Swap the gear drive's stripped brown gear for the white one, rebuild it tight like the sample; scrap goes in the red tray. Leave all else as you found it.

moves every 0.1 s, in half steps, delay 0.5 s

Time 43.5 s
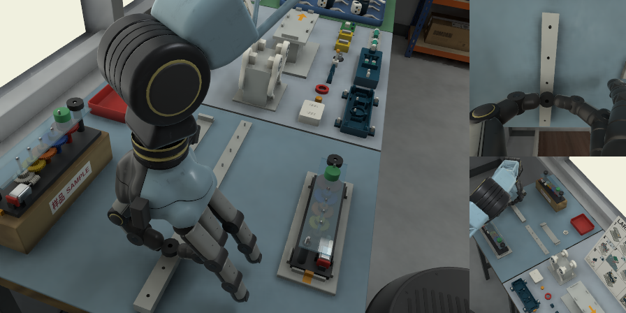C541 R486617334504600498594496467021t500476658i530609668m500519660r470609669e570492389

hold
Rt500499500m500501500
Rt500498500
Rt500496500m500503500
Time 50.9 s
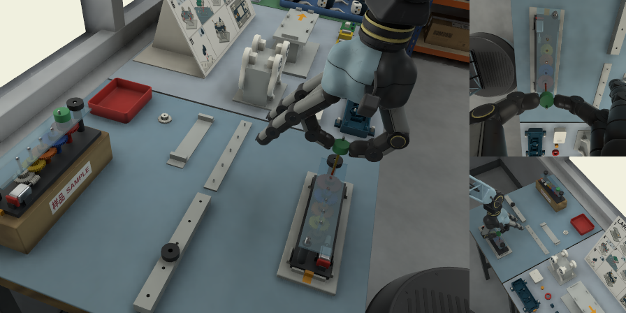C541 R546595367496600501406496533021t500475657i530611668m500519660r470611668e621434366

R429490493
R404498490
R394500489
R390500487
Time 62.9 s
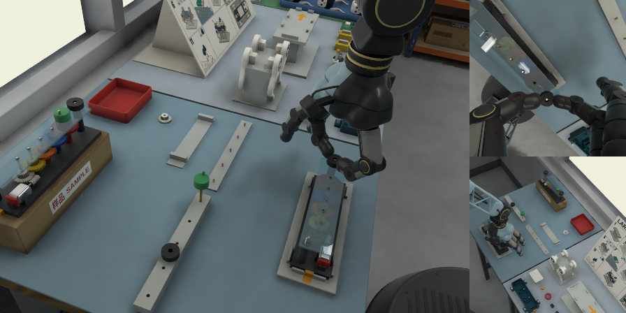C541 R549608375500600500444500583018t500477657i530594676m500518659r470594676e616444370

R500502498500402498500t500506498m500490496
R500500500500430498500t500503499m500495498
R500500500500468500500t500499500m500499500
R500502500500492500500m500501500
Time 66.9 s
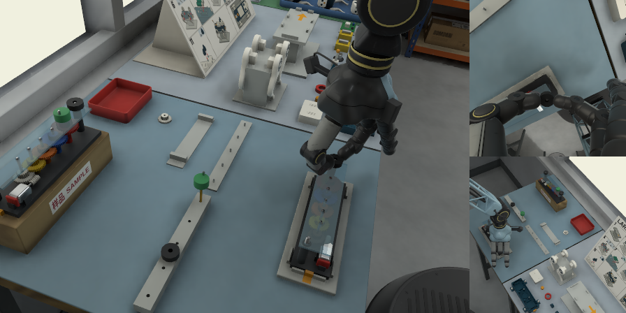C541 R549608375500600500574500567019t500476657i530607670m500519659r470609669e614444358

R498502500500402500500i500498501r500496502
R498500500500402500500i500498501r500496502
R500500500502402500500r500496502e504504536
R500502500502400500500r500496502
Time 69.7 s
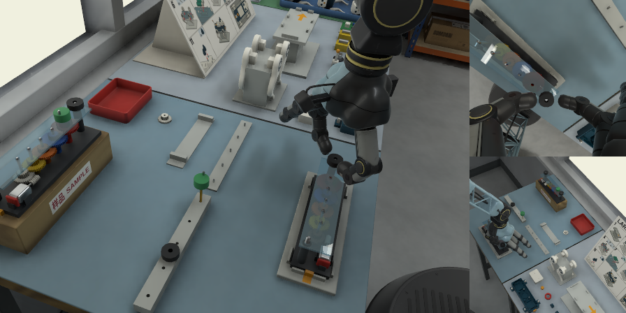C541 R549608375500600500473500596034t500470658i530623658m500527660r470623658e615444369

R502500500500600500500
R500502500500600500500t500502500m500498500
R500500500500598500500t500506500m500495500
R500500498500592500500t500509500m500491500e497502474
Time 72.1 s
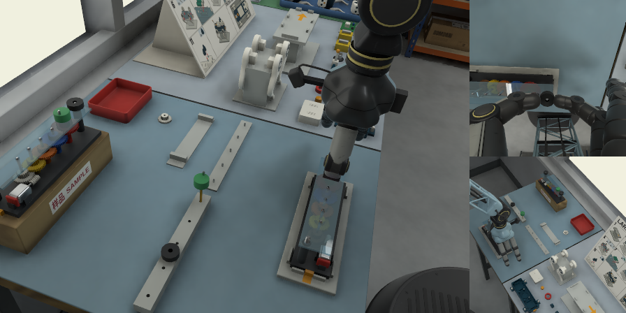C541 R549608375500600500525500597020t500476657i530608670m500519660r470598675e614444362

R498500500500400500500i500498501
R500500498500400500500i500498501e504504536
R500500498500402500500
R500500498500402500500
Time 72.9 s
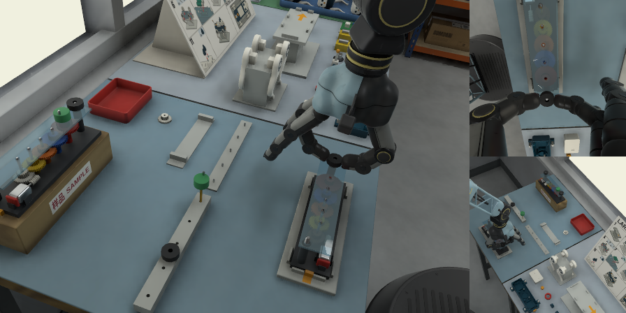C541 R549608375500600500406500534020t500476657i530599675m500519660r470595676e616444376

hold
R500500500500510500500t500499500m500501500
R500500500500546500500t500499500
R500500500500582500500t500496500m500503500
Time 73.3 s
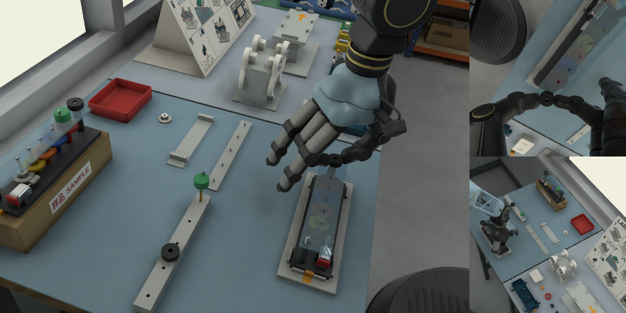C541 R549608375500600500405500468020t500476657i530598675m500519660r470595676e617445382

R500500500500598500500t500495500i500510494m500506500r500511494e495496470
R500500502500600500500i500516490r500517491
R500500502500600500500t500499501i500520487r500517490
R500500500500600500500i500516489r500516490
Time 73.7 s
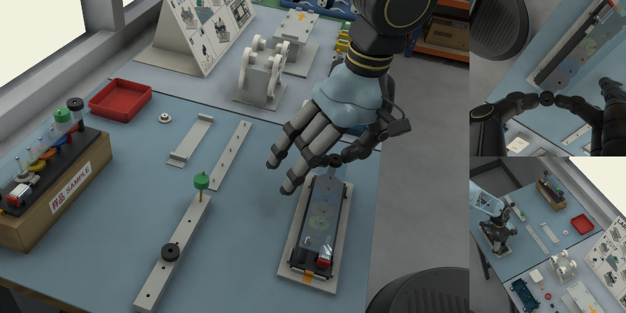C541 R549608375500600500405500470023t500474657i530598675m500521660r470595676e617445383

R500500500500600500500i500511491r500514490
R502500502500600500500i500506494r500510492
R502500502500600500500i500504496
R502498500500600500500r500503497
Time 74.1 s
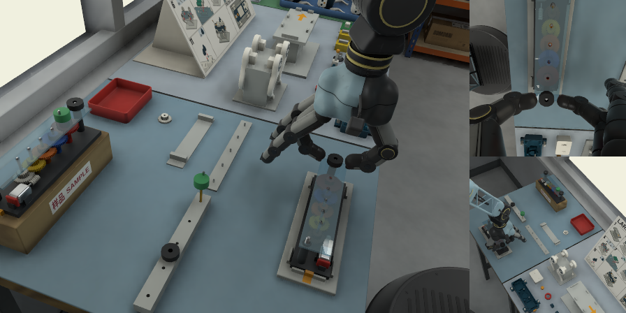C541 R549608375500600500408500540033t500470657i530609669m500526660r470607670e616445377

R500498500500600500500r500505496
R502500500500600500500
R502500500500600500500r500503497e497500476
R502500498500600500500
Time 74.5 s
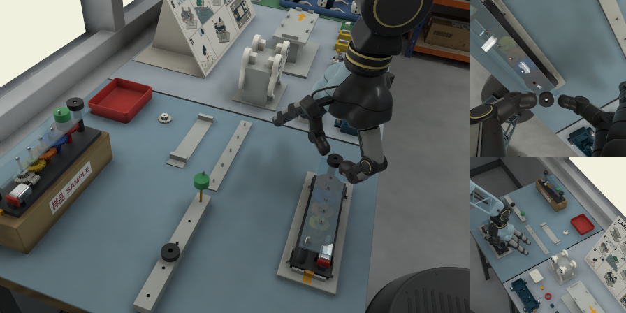C541 R549608375500600500460500592033t500471658i530622659m500527660r470622660e615444370

R500500500500600500500
R500500498500600500500
R500500498500600500500t500503500m500497500
R502500500500600500500t500505500m500495500
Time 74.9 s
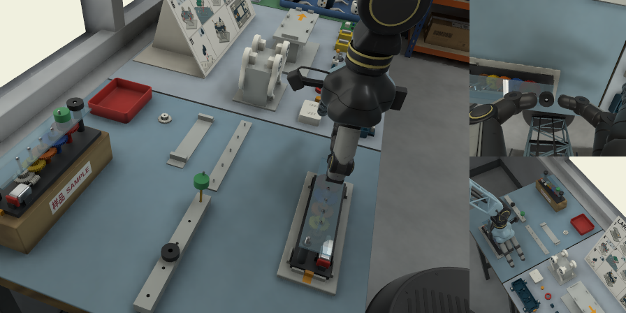C541 R549608375500600500533500594033t500471658i530624657m500527660r470625657e614444363

R502500500500586500500m500495500
R500500500500550500500t500504500m500495500
Rt500503500m500495500
Rt500498500m500499500
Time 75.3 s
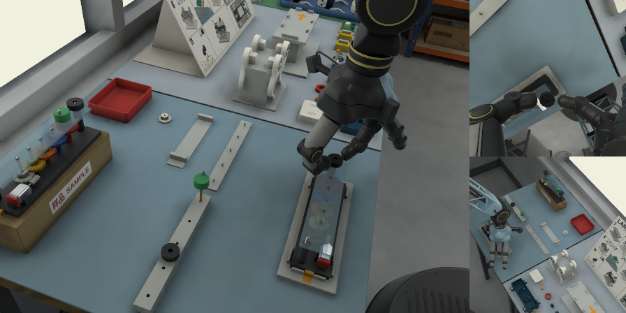C541 R549608375500600499588500547033t500471658i530625657m500527660r470625657e614444358

Rt500500499i500498503m500496498r500497503
R500500500502488500500t500503497i500494505m500492495r500493506
R500500500502450500500t500506496i500493506m500490494r500493506
R500500500500416500500i500492506m500491496r500492506
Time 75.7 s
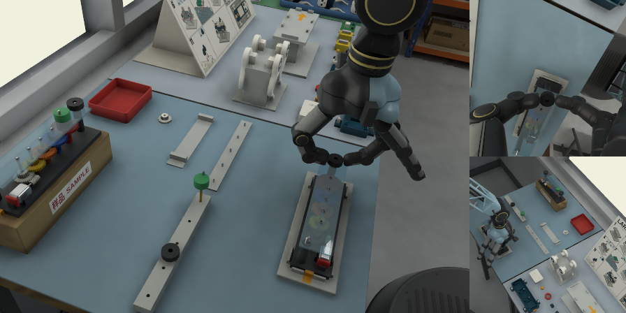C541 R549608375500600499600500498023t500476658i530625657m500521660r470625657e613444352

R500500502500402498500t500507498i500492506m500490497r500492506
R498498502500400500500i500492506r500492506e506498538
R498498500500400500500i500492505m500490496r500492505
R500500502500400500500i500492505m500489495r500492505
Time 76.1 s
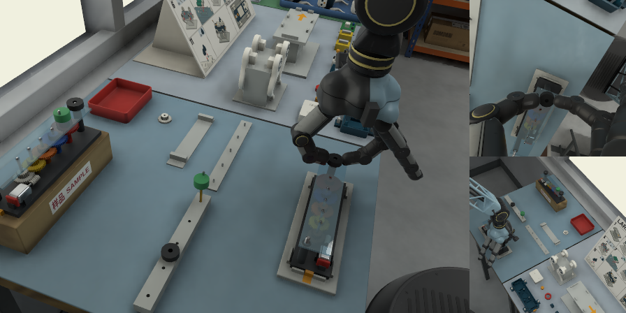C541 R549608375500600500600500506020t500476657i530621660m500519659r470621660e613444352

R498500500500400500500i500492505r500492505
R498500500500400500500i500492505r500492505
R498500500500400500500i500492504r500493504
R498500500500400500500i500493504
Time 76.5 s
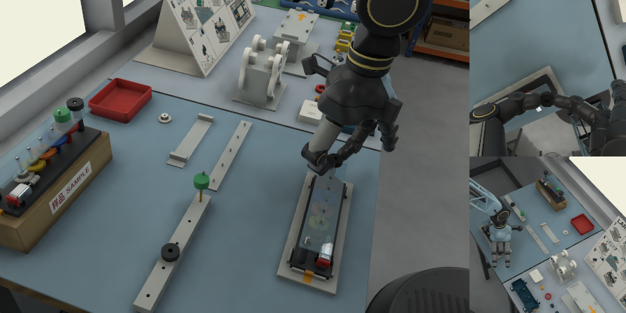C541 R549608375500600500571500570019t500477657i530612667m500519660r470612667e614444358

R498500500500400500500i500494503
R498500500500400500500r500498501e504502536
R498500500500400500500
R500500500500400500500
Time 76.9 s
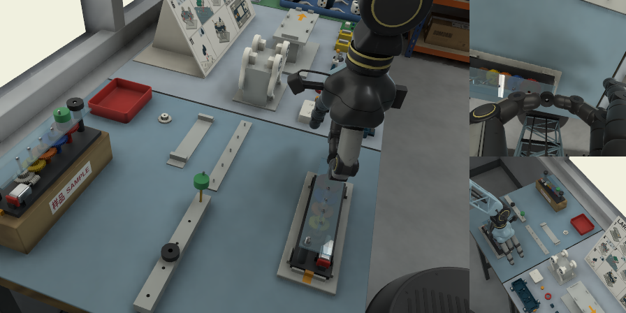C541 R549608375500600500505500600019t500477657i530602673m500519660r470602673e615444364

R500500498500400500500
R500500500500400500500
R500502500500402500500
R500502500502402498500
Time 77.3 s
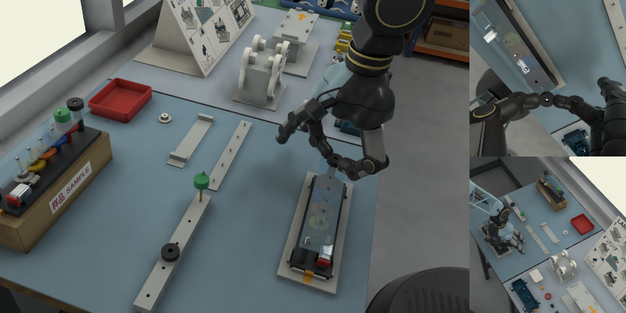C541 R549608375500600500436500577018t500477657i530596676m500518660r470599675e616444371

R500500500502414500500t500504498m500493497e504508534
R500500500500450500500t500501500m500499500
R500500500498484500500t500499500m500501500
hold
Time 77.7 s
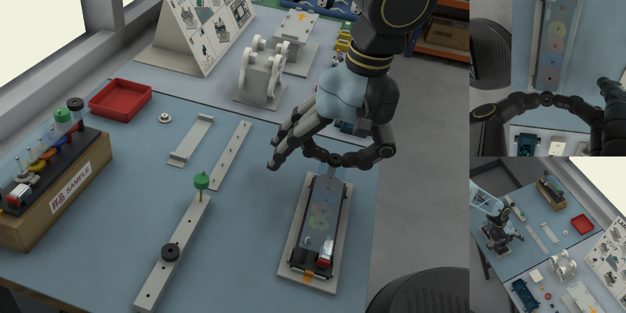C541 R549608375499600500401499513018t500477657i530595676m500518660r470598675e617444377

R498502500500516500500t500499500m500501500
R498502500500554500500t500499500m500501500
R500500500500586500500t500496500m500504500
R500500500500598500500t500493501i500513493m500508500r500512493
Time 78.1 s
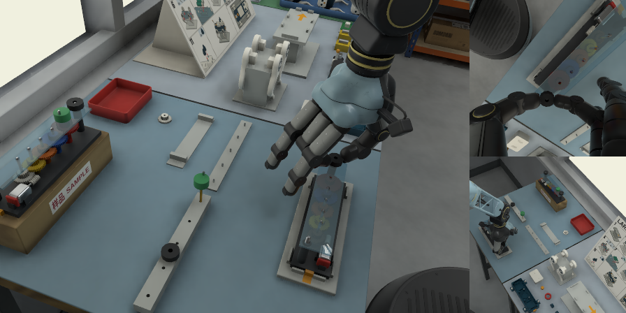C541 R549608375500600500407500464020t500476658i530595676m500519660r470598675e618445384

R500500500500600500500t500493501i500517491m500506500r500516490
R500500502500600500500t500497500i500520487r500516490
R502500502500600500500t500501500i500515489r500515489
R502500502500600500500i500512490r500512491
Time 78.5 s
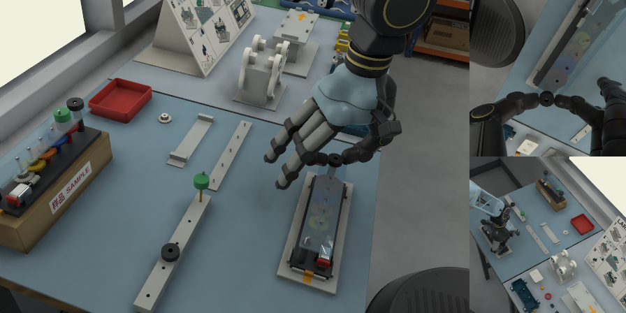C541 R549608375500600500401500488023t500474657i530595676m500521660r470598675e617445382

R502500500500600500500i500509493r500508493
R502498500500598500500r500504496
R502498500500598500500r500502498
R500500500500598500500
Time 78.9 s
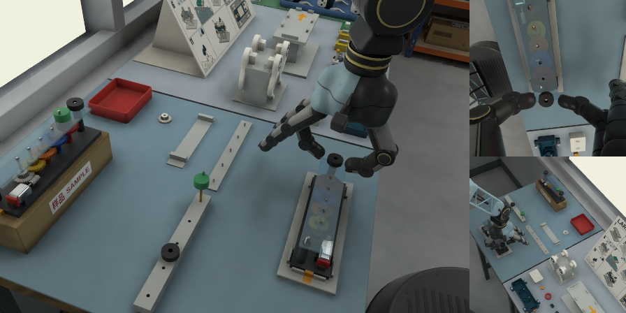C541 R549608375500600500419500558035t500469658i530613666m500527660r470614666e616444375

R500500500500600500500
R502500500500600500500e497500476
R502500500500598500500
R502500500500598500500
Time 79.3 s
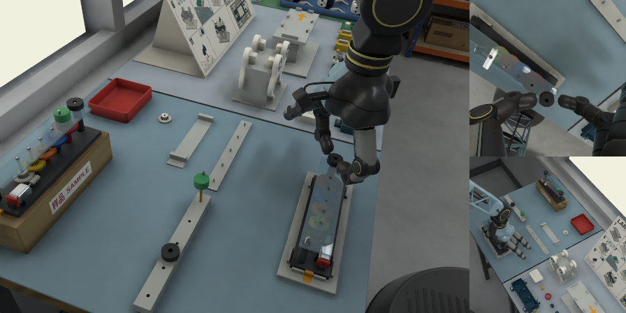C541 R549608375500600500480500598034t500470658i530624657m500527660r470623658e615444368

R500500498500598500500
R500500498502598500500t500503500m500496500
R500500498502600500500t500507500m500495500
R500500498500582500500t500510500m500495500
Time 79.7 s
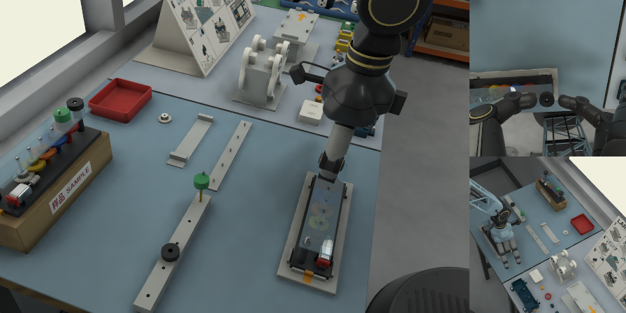C541 R549608375500600499551500586034t500470658i530624657m500527660r470625657e614444362

R502500500500542500500t500504500m500495500
Rt500497500m500495500
Rt500498499i500499501m500496498r500499501
Rt500502497i500494505m500493496r500493506
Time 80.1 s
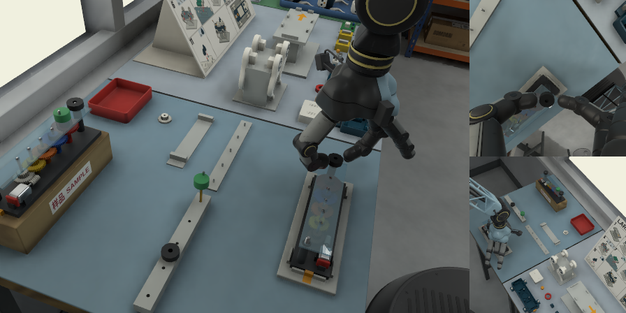C541 R549608375500600500596500530031t500472658i530624657m500526660r470625657e613444356

Rt500507496i500493506m500490494
Ri500492506m500491496r500492506
R500498500500482500500t500507497i500492506m500490496r500492506
R498498502500444500500t500507498i500492506r500492506
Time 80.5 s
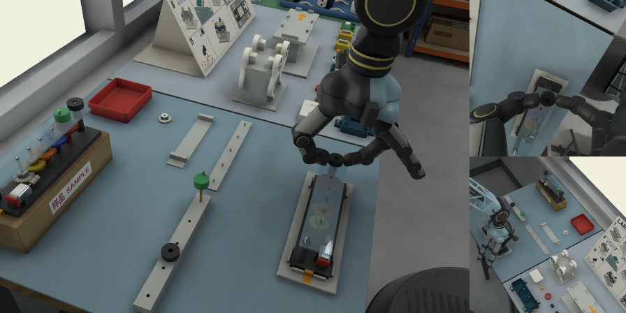C541 R550608375500600500600500501023t500475658i530624657m500521661r470625657e613444352

R498500502500412500500i500492505r500492505
R500500502500402500500t500507498i500492505m500490496r500492505
R500498502500400500500i500492505m500489495r500492505e506496538
R498498502500400500500i500492505r500492505
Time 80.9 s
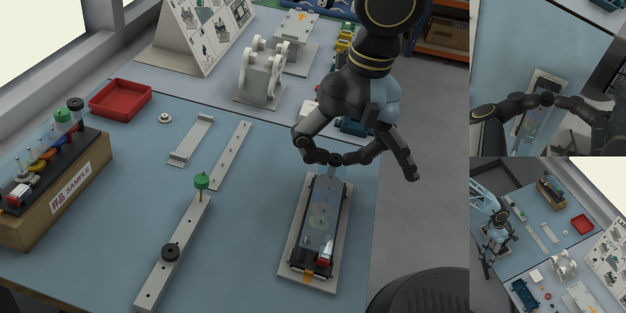C541 R550608375500600500600500503020t500476657i530616664m500519659r470617663e613445352

R498500502500402500500i500492504r500492505
R498500500500402500500
R498500500500400500500
R498500500500400500500i500496502r500499500
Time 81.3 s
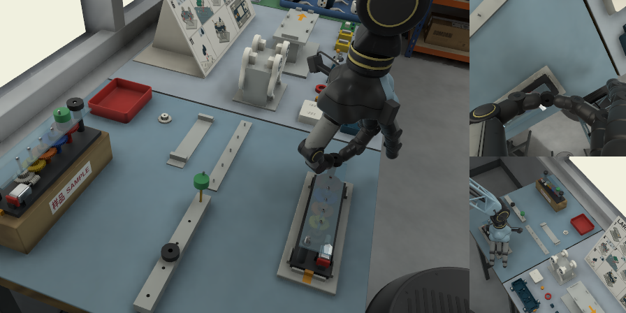C541 R550608375500600500579500561019t500477657i530607670m500519660r470607670e614444356

R498500500500402500500
R498500500500402500500
R498500500500402500500i500499500r500498501
R498500498500402500500e504504536
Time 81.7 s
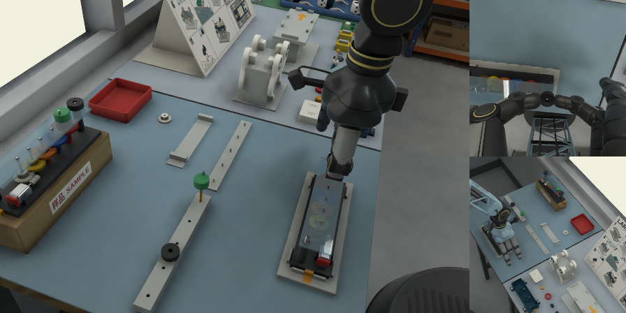C541 R549608375500600500517500598019t500477657i530598675m500519660r470599675e615444363

R498500498500400500500
R500500500500400500500
R500500498502402500500
R500500498502402500500
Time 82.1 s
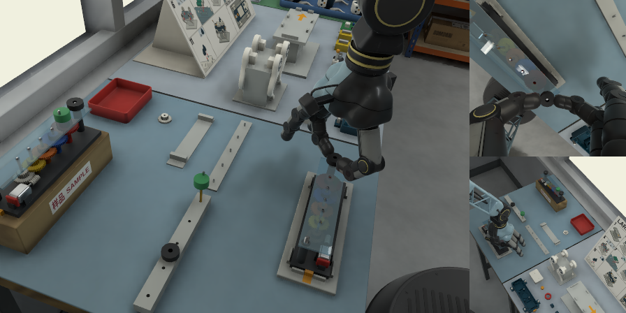C541 R549608375500600500447500585019t500477657i530595677m500519660r470598675e615444369

R500500498500402498500
R500500498500422498500t500503499m500494498
R498500498500460500500t500500499m500499500
R500500498500488500500t500499500m500501500
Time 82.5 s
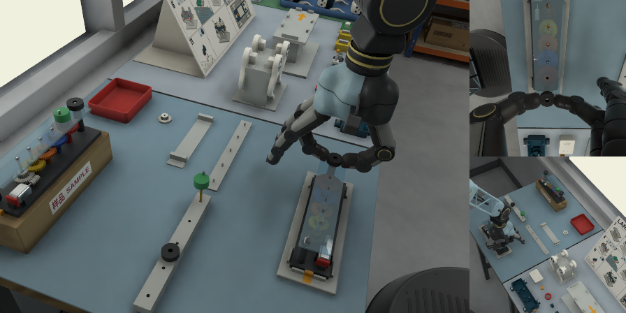C541 R549608375500600500404500527019t500477657i530594676m500519660r470596676e617444376

R500502500500498500500
R500502500500522500500t500499500m500501500
R500500500500564500500m500502500
R498500500500592500500t500495500i500502499m500506500r500502499e497496474
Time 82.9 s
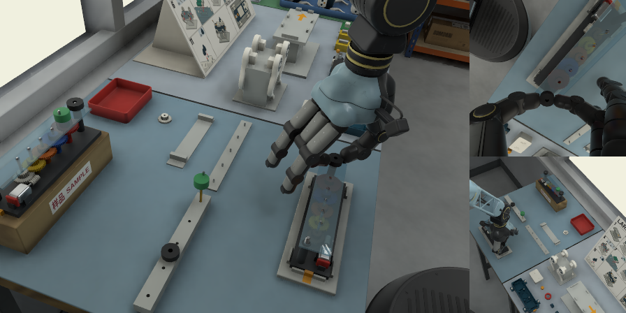C541 R549608375500600500406500466020t500477658i530595676m500519660r470596676e617445382

R500500502500600500500t500494500i500515492m500507499r500515492
R500500502500602500500t500494500i500517491m500505500r500517490
R500500500500602500500t500498500i500516490m500502500r500516490
R502500500500600500500t500501500i500515490r500513491
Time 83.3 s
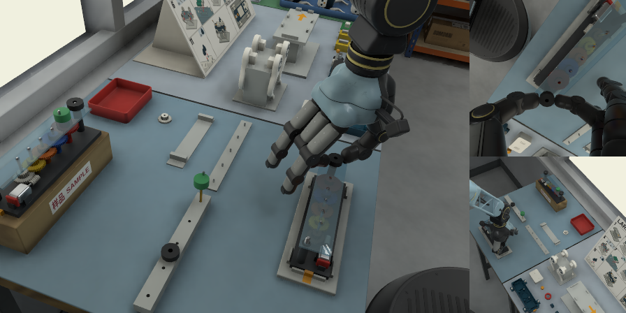C541 R549608375500600500403500475023t500475658i530595676m500521660r470596676e617445382

R502500502500600500500i500513491r500512490
R502500502500600502500i500510492r500509493
R500500500500600502500
R502498500500600500500i500503497r500503498
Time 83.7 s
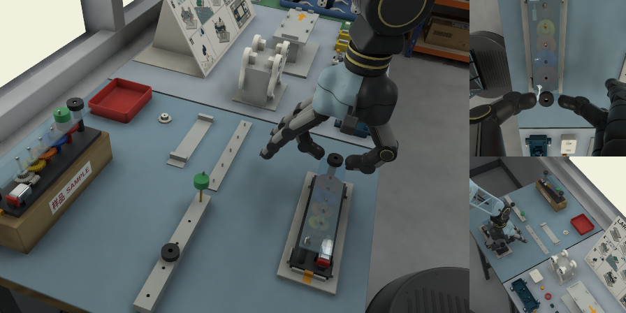C541 R549608375500600500412500547035t500469658i530609669m500527660r470610669e616445376

R502498500500598500500i500504496r500501499
R500500500500596500500
R502500500500596500500i500505496r500501499
R500500500500596500500r500503497e496500478
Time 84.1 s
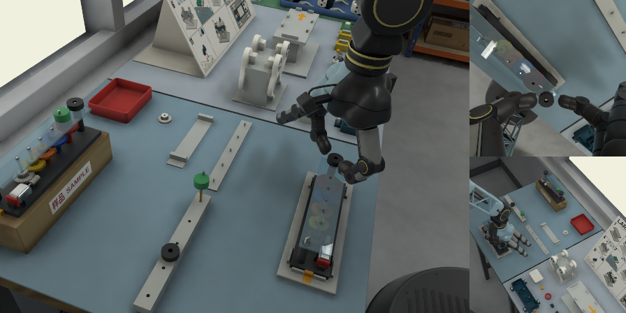C541 R549608375500600500467500594034t500471657i530622660m500527660r470623658e615444369

R502500498500596500500i500503497
R502500500500596500500
R500500498500596500500t500503500m500497500r500502498
R500500498500598500500t500506500m500494500
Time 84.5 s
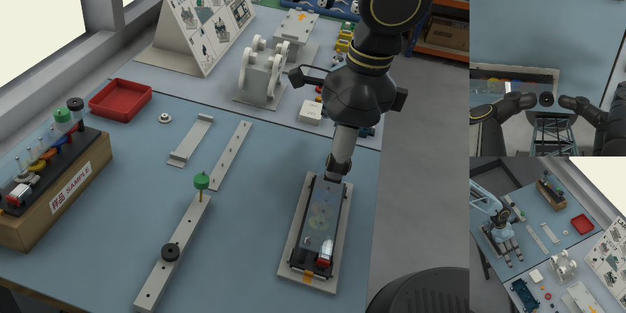C541 R549608375500600500538500592033t500471658i530621660m500527660r470622659e615444363

R500500498500584500500t500509500m500491500
R500500500500546500500t500501500i500499501m500498500r500502498
Rt500502499i500495505m500496498r500499500
Rt500503497i500493506m500492495r500496503
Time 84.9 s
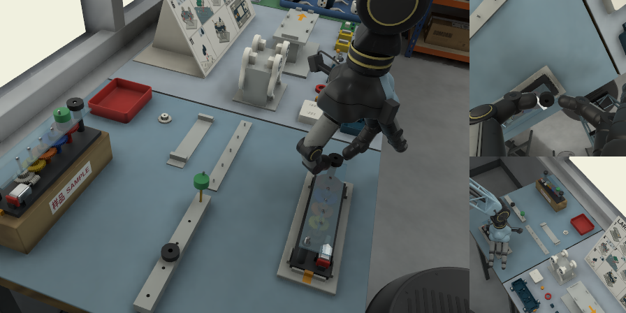C541 R550608375500600500590500544033t500471658i530625657m500527660r470623659e614444357

Rt500505497i500493506m500491495r500493505
Rt500507497i500492506m500490496r500494504
R502500500500484500500i500492506r500496502
R502500500500446500500i500492506m500490496
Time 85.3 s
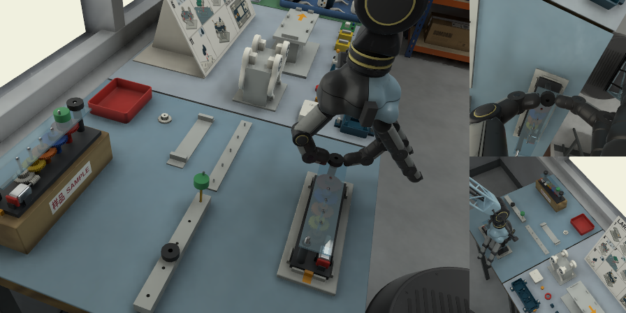C541 R549608375500600500600500497024t500475658i530625657m500522660r470621660e613444352

R500498502500414500500i500492505r500502499
R498498502502400500500i500492505
R498500502502400500500t500507498i500493504
R500500500500400500500i500493504m500489496
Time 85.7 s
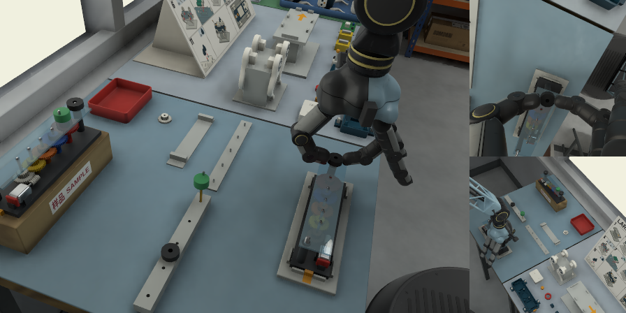C541 R549608375500600500600500499021t500477657i530616664m500520659r470608670e613444352

R500500502500400500500
R498500502500400500500i500495502e506500538
R498500500500400500500
R498500502500400500500i500496501m500489495
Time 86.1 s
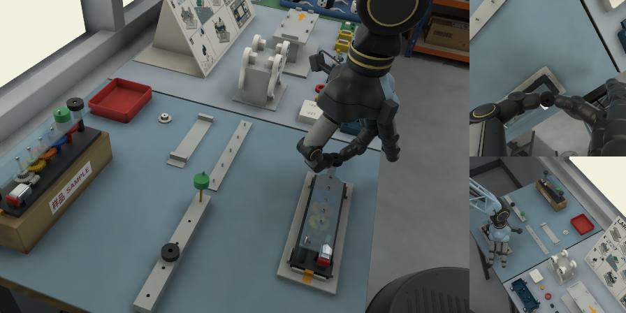C541 R549608375500600500582500558021t500477657i530606671m500520659r470607671e614444356

R498500500500400500500t500507497i500496502
R498500500500400498500
R498500500500400498500
R498502500500400500500
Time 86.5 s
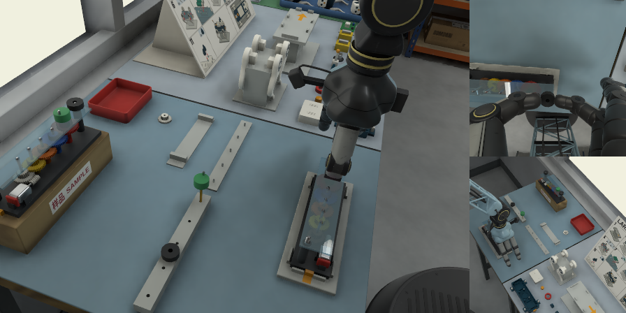C541 R549608375500600500521500598020t500477657i530599675m500520660r470608670e615444363

R498502500500400500500
R500502498500400500500
R500502498500400500500e504504538
R500502498500400500500
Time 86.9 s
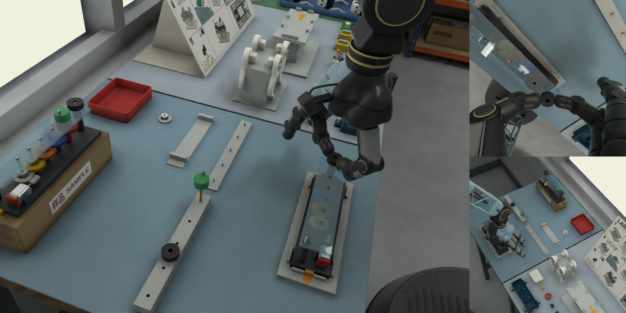C541 R549608375500600500449500586020t500477658i530595676m500520660r470608670e616444369

R498502500500400500500
R498500498500418500500t500504498m500494497
R498500498500456500500t500501500m500499500
R500502498500486500500t500499500m500501500
